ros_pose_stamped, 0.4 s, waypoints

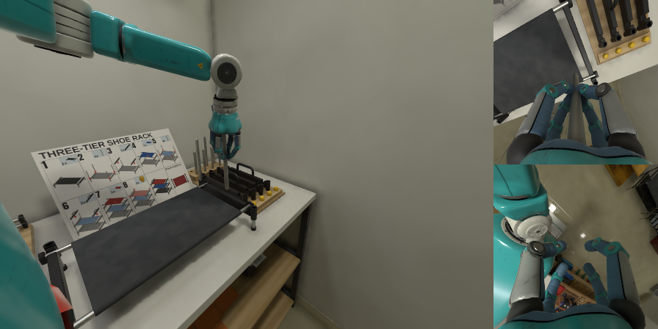R -81 -306 709, -1 -19 -98, -100 0 1, 40, tips 0 -27 123, 27 0 123, 0 27 123, -27 0 123. L 463 445 259, 7 16 -99, 92 38 12, 5, tips 0 11 122, 10 0 122, 0 -8 121, -9 0 122. Base. Head 43 23. Camera 143 63 439, 67 63 -39, 68 -73 0
right_pose: {position: {x: -0.0811, y: -0.3057, z: 0.7093}, orientation: {x: 0.704, y: -0.703, z: 0.065, w: 0.072}}
right_gripper: {position: 0.0402}
right_thumb: {thumb_x: 0.0000, thumb_y: -0.0270, thumb_z: 0.1233}
right_index: {index_x: 0.0266, index_y: 0.0000, index_z: 0.1227}
right_middle: {middle_x: 0.0000, middle_y: 0.0266, middle_z: 0.1227}
right_ring: {ring_x: -0.0266, ring_y: 0.0000, ring_z: 0.1227}
left_pose: {position: {x: 0.4634, y: 0.4446, z: 0.2586}, orientation: {x: -0.552, y: -0.829, z: -0.083, w: 0.015}}
left_gripper: {position: 0.0054}
left_thumb: {thumb_x: 0.0000, thumb_y: 0.0105, thumb_z: 0.1220}
left_index: {index_x: 0.0101, index_y: 0.0000, index_z: 0.1224}
left_middle: {middle_x: 0.0000, middle_y: -0.0083, middle_z: 0.1211}
left_ring: {ring_x: -0.0087, ring_y: 0.0000, ring_z: 0.1219}
base: {forward: 0.0000, left: 0.0000, turn_left: 0.000}
head: {pan: 0.749, tilt: 0.401}

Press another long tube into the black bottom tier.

right_pose: {position: {x: -0.0808, y: -0.3060, z: 0.7093}, orientation: {x: 0.700, y: -0.708, z: 0.064, w: 0.072}}
right_gripper: {position: 0.0403}
right_index: {index_x: 0.0269, index_y: 0.0000, index_z: 0.1228}
right_middle: {middle_x: 0.0000, middle_y: 0.0269, middle_z: 0.1228}
right_ring: {ring_x: -0.0269, ring_y: 0.0000, ring_z: 0.1228}
left_pose: {position: {x: 0.5059, y: 0.3803, z: 0.2335}, orientation: {x: -0.553, y: -0.829, z: -0.084, w: 0.015}}
left_gripper: {position: 0.0000}
left_thumb: {thumb_x: 0.0010, thumb_y: -0.0214, thumb_z: 0.0920}
left_index: {index_x: -0.0298, index_y: -0.0010, index_z: 0.0794}
left_middle: {middle_x: 0.0020, middle_y: 0.0238, middle_z: 0.0911}
left_ring: {ring_x: 0.0263, ring_y: -0.0010, ring_z: 0.0898}
base: {forward: 0.0003, left: 0.0000, turn_left: 0.000}
head: {pan: 0.746, tilt: 0.401}
